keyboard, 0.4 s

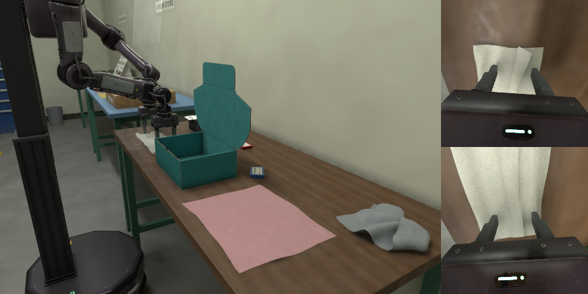R -242 414 1267, 1 100 0, 87 -1 48, 62. L -347 414 1455, 0 100 0, 87 0 49, 63. Base. Camera 446, 0 33 94, 100 0 0

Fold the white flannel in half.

R> a21 r1 s17 x15 L> a24 r1 s9 x15
